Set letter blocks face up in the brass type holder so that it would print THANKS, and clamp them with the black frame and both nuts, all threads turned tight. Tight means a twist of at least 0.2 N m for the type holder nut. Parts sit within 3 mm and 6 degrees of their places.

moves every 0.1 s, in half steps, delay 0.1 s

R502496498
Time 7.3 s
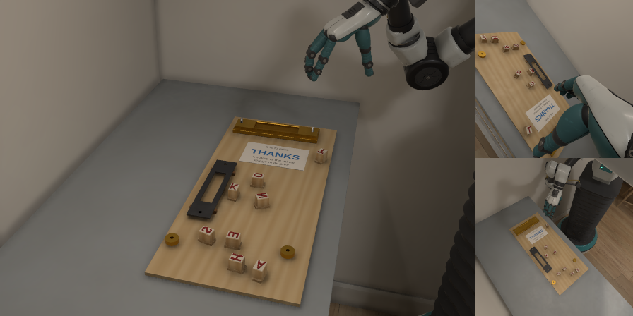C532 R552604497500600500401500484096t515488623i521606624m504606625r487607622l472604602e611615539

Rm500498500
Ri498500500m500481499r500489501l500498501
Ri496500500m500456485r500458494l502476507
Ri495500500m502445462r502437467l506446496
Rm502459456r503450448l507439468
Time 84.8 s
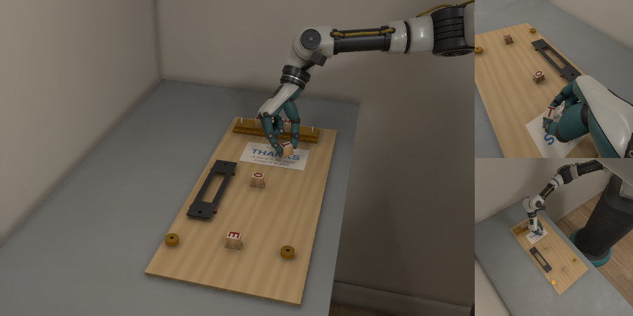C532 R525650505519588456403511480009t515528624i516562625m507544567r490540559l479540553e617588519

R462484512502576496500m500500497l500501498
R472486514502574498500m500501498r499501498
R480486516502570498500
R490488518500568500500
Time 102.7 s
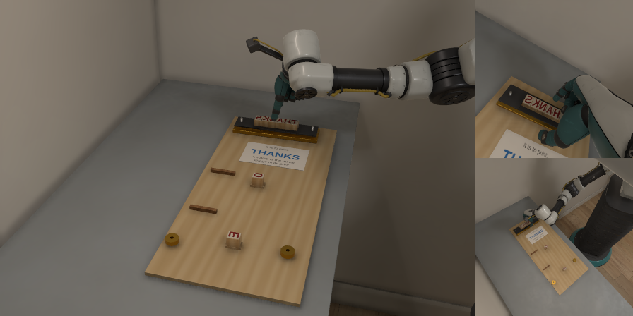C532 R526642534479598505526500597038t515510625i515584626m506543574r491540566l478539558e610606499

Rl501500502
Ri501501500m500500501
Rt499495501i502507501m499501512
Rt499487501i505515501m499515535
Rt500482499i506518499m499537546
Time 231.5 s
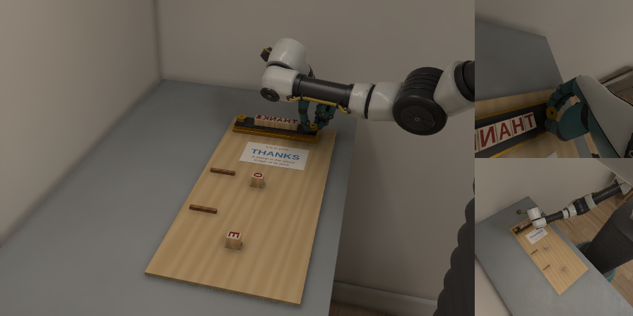C532 R547654534500600500592500540018t512531624i523564625m507563624r490541557l478541552e579599467

R500496500500524500500i499494498r500501499
hold
hold
R503496496500500500500t506509498i499493498r499502499
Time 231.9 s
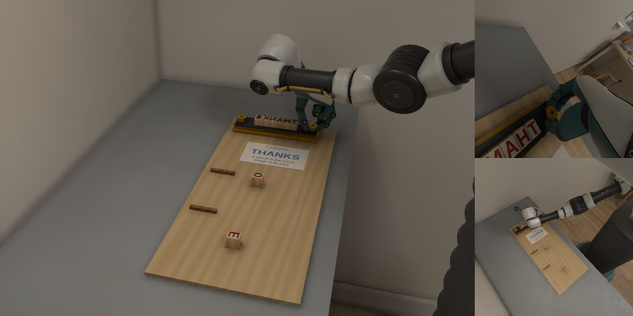C532 R547654534500600500597500525018t513531624i523564625m506563624r490542556l478542551e576594468

hold
hold
R502496499
hold
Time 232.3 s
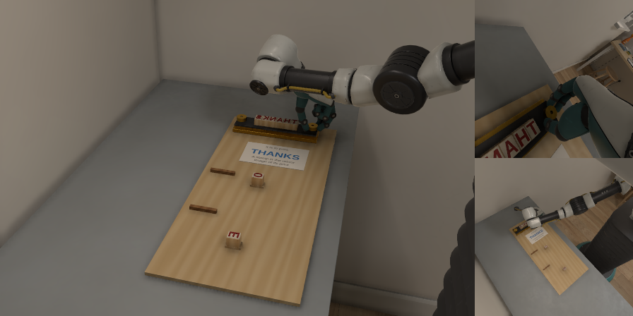C532 R547654534501600500597500525018t515531624i523564625m506563624r490543556l478542551e576594468

R503496496
hold
hold
hold
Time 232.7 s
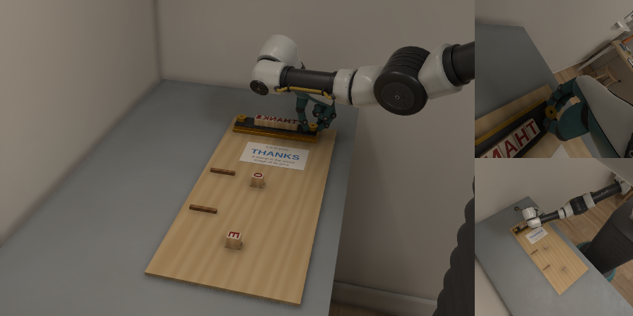C532 R547654534500600500597500525017t515531624i523565625m506562624r490543556l478542551e576595467

R501496502500492500500t502505499i500495499m500499500
R499496503501482502500t500501500i500499500m500499500
R501496502501458502500t500498500i500502500m500502500
R501496502501436502500t501497500i500503500m500503500
R503496501500420500500
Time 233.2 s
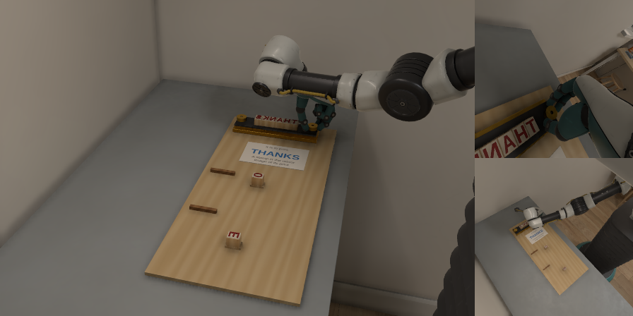C532 R547654534500600500590500543021t515529624i524566626m505564624r490543556l478542551e584603466

R502496499500410500500i500501500
R503496496500404500500
R502496495501400502500
R503496496501400502500t499500500
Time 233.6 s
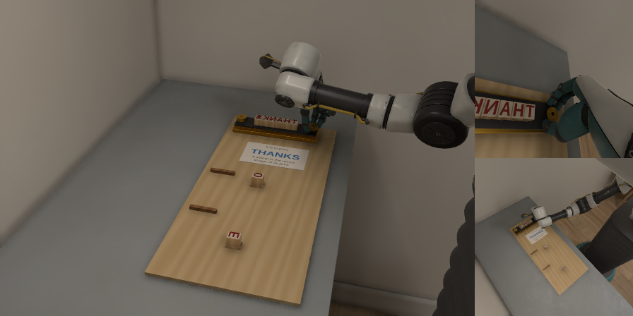C532 R547654535500600500548500588025t516527624i524568626m505566624r490543556l478542551e604614465

R501498497500400500500
R501498497498400501500t499499500m500501500r500499502l500499501
R501496497498400501500t500499500l500500503
R502496499499400503500
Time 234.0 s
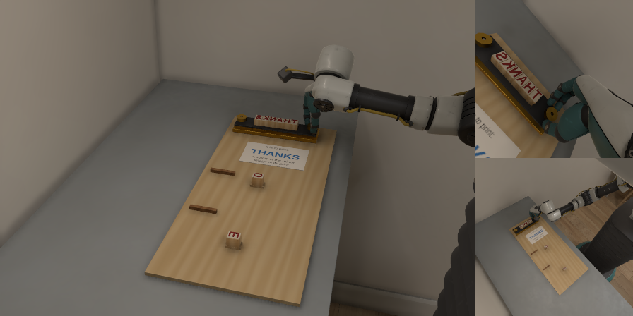C532 R547654534501600500480500598025t515527624i524568626m505566624r490543557l478541552e626611473

R501496497499400503500m501501501r500500502l500500503
R501496497499418503500m501501501r501497504l501498503
R499494498499454503500t500499500r501497504
Rm500501500r500498504l501500502
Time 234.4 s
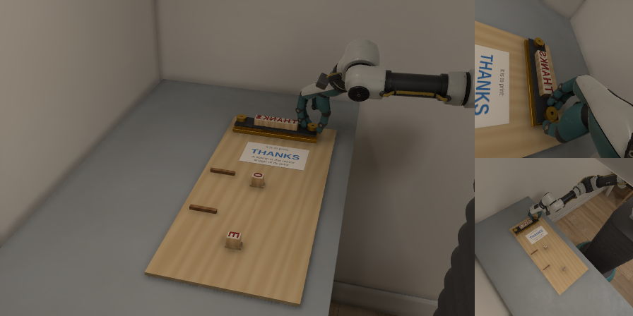C532 R548654534501600500430500572026t515526624i524568625m506567625r490542559l478541555e637602481

Rl500500502
R500498500r500500502
Rt500504500i500495500m500495500r500501503l501499503
R500498500500506500500m500495500l501499502
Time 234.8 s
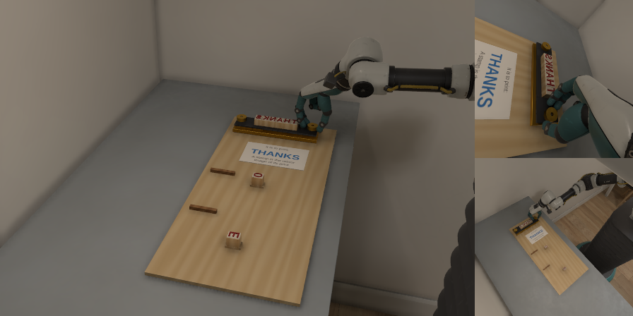C532 R547654534500600500426500567027t515525624i524568625m506568625r490539564l478540558e639600482

R502498499500512500500t500504500
R501498497500524500500t500502500i500499500m500500499
R499498498499538498500t500506499i500498499m500499499r500500498l500500498
R499498498499566498500t500508497i499496498m500497498r500500497
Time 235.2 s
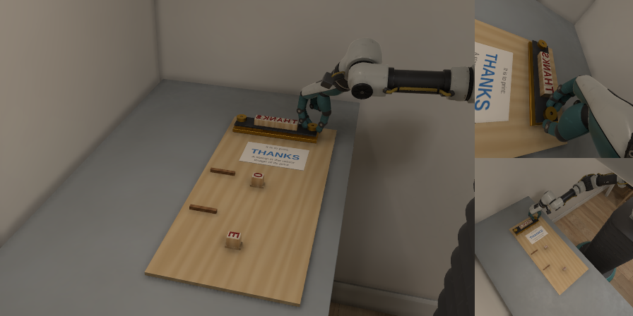C532 R548654534500600500434500575021t515528624i524563626m506564625r490540566l479539560e636603480

R499498498500592500500t501509498m500496499l501500497
R499498498502610499500t502509498r500500497
R500496500502614499500t502509498i499496499m500495499r500500497l501501497
R499496498501614497500t502510497i500495499
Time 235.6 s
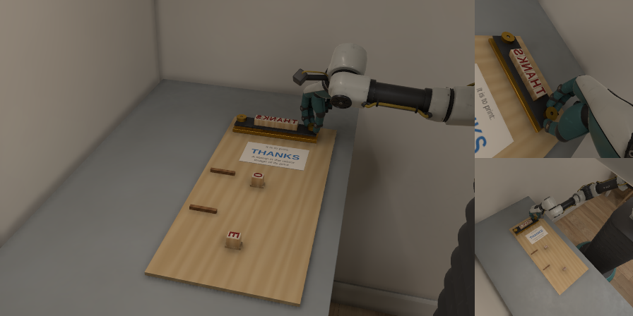C532 R548654535499600499491501600019t515529624i523562625m506563625r490540562l479539556e618614469

R499498498501614497500r500500497l500500498
R499498498501614497500l500500498
R499496498501612497500i499496499r500501497l500500498
R501496497499596498500
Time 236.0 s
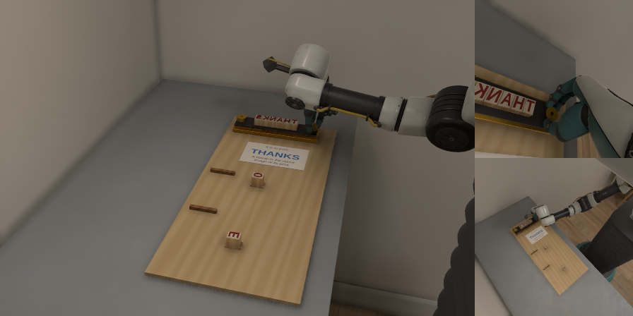C532 R548654535499600500564501577018t514529624i524561625m507563625r490540559l479540553e592609465

R501496497500580500500t503510498m499495498l500501498
R501496497500572500500
R501496497500554500500r499501499
R501496497500528500500
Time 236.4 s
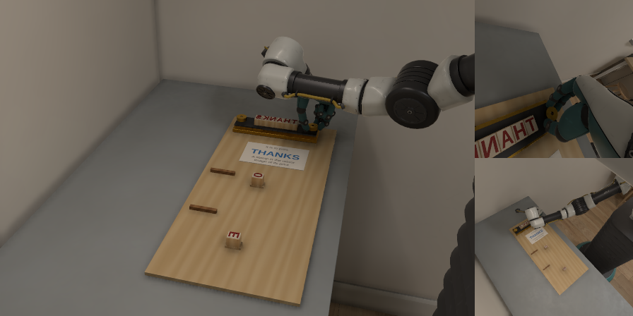C532 R547654535500600500595500532018t514530624i524562625m506564625r490541557l479541551e577596467

hold
Rr500501499l500501500
hold
Rt502507499i499496499m500496499
R502496499500492500500t501502500i500499500m500498500l500499500
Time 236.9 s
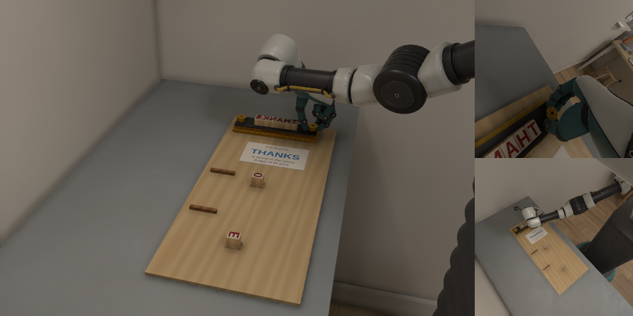C532 R547654535500600500597500525018t515530624i524562625m506564625r490542556l478542551e576594468

R502496499500482500500t500499500i500501500m500501500r500499500
R501498497501458502500t500497500i500503500m500503500
R501498497501438502500i500503500
R503496496500422500500
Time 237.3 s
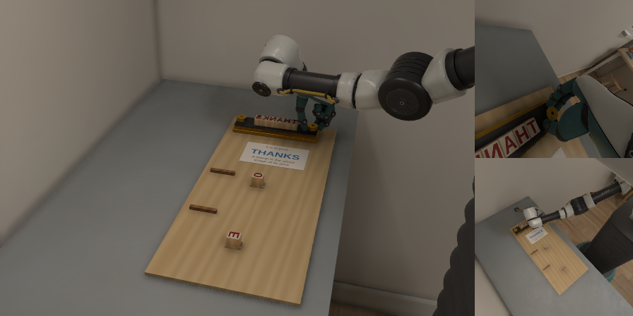C532 R547654535499600500590500543022t515528624i524565625m506566625r490542556l478541551e584603466

R503496498500410500500
R503496498500402500500i500502500r500500501l501500501
R503496496500400500500t500499500m500501500r500499502l500500503
R501496497500400500500r500499506l501499503
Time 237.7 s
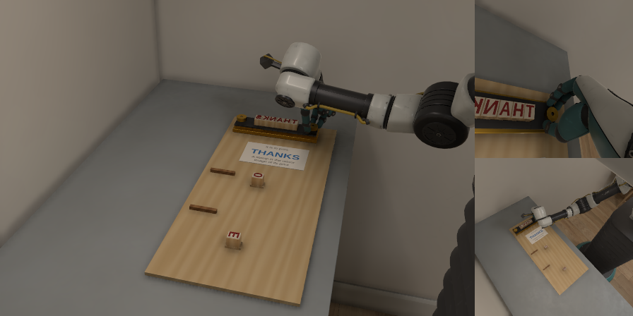C532 R547654535500600500548500588025t515527624i524567625m506567625r490541557l478541552e604613465

R501498497501400502500l500499502
R501498497501400502500l500500502
R501496497498400501500r500500502l500500503
R502496499498398501500r500500502
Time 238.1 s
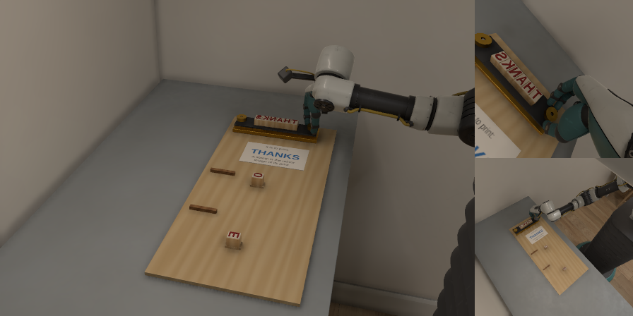C532 R547654534500600500481500598027t515526624i524568625m506568625r490540562l478540555e626611472

R502496499498400501500r500500502
R502496499499418503500t500499500r500500502l500500502
R499496498499456503500
Rm501500500r500500501
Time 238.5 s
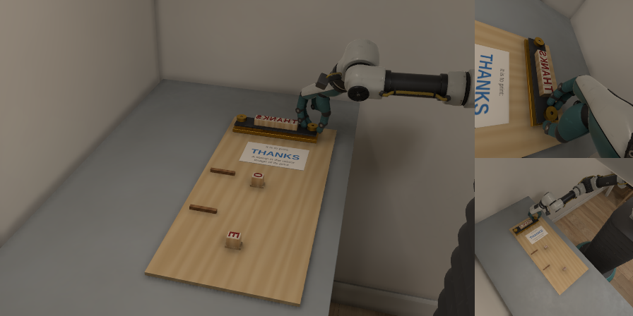C532 R548654534501600500427500569027t515526624i524568625m506568625r490540565l478540558e638600482

Rr500500501l501500501
hold
Rt501504500i500496500m500495500l501499501
R501496502500504500500i500495500
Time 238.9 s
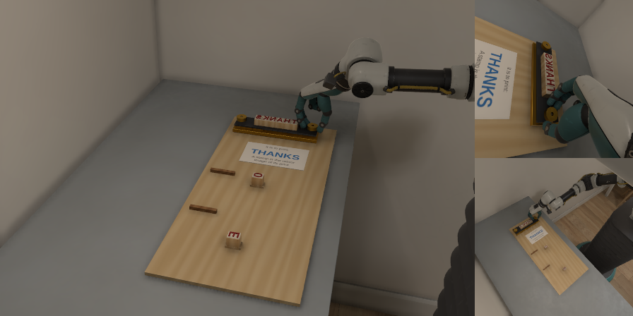C532 R547654534500600500426500567027t514525624i524568625m507568625r490540566l479540559e638600482

R500496500500512500500t500504500
R499496498500524500500t500501500i499500500m500499500
R499496498500538500500t500505499i499499499m500498499r500500499l500500499
R500498500500566500500t501510497i499496498m500496498r500500497l500500497
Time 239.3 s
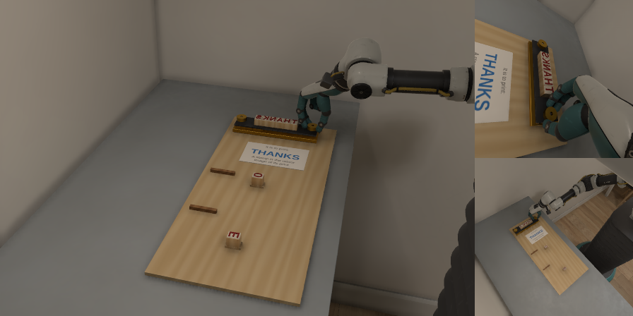C532 R548654535500600500434500575021t515528624i524564625m506564625r490540566l479539560e636603480

R499498498500592500500t501511497l501500497
R496498497500610500500t502511497i500495499m500496499r500500497
R497496499502614499500r500500497l501501497
R497496499501614497500
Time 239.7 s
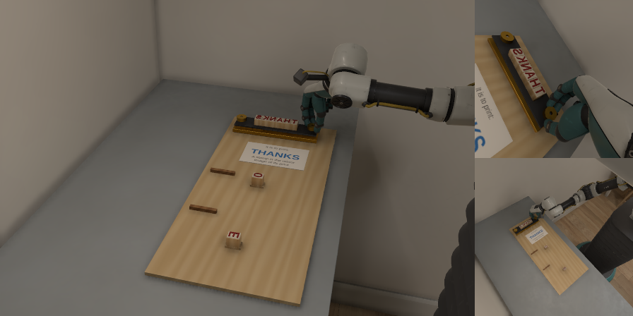C532 R548654535499600499491501600018t513529624i524562625m507562624r490540563l479539556e618614469

R497496499501614497500t504511497r500500497l500500498
R497496499501614497500i499497499r500500497l500500498
R497496499502612499500
R497496499502596499500
